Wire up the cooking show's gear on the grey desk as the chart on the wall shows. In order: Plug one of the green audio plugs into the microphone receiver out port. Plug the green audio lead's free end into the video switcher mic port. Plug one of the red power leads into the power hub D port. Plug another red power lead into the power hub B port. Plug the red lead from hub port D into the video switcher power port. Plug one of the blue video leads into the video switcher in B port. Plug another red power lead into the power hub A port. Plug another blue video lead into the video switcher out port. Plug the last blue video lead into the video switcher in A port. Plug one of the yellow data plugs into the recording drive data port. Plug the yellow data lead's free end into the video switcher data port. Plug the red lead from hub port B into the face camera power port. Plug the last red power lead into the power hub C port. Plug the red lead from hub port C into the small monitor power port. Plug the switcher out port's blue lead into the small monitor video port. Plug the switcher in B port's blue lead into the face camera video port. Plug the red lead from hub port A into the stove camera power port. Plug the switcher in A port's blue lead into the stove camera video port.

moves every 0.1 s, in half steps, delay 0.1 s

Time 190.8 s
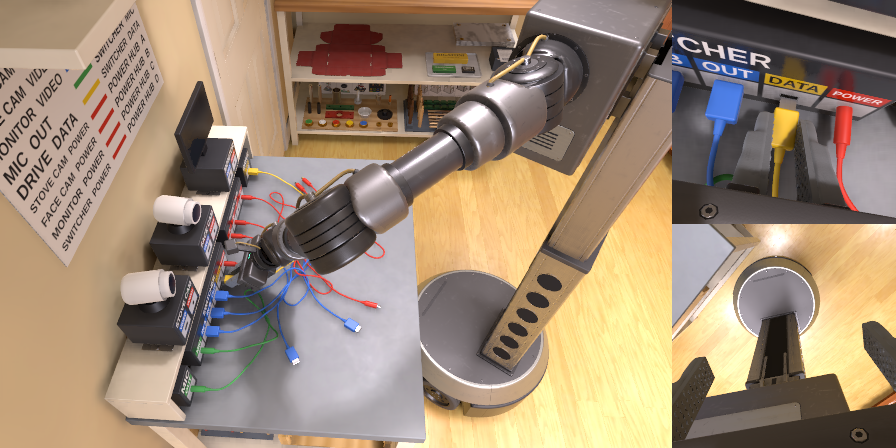C551 R586606509500600500561500579110e626537561 L434725392432573506509500600017e495623348

L484498501
L480500501
L476500502
L472500502
L470500502500498504500
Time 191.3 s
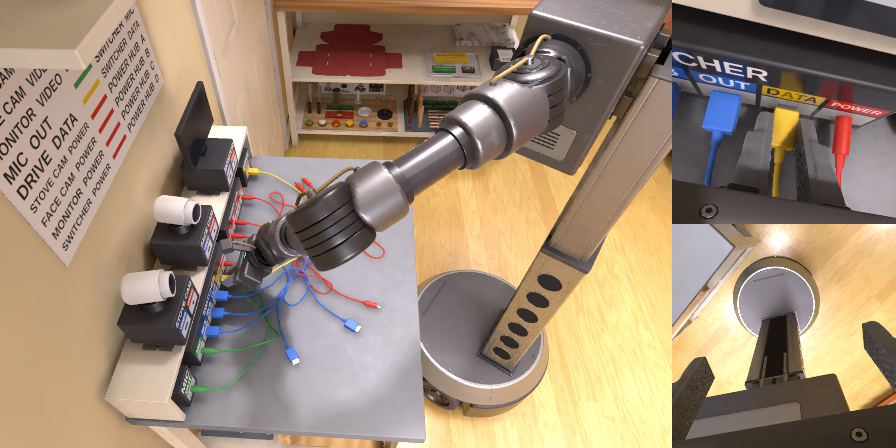C551 R587606509499600500561500579110e626537561 L432725392433574506509500600017e495623349

L476500502
hold
L486500501
L494500500
L500500500
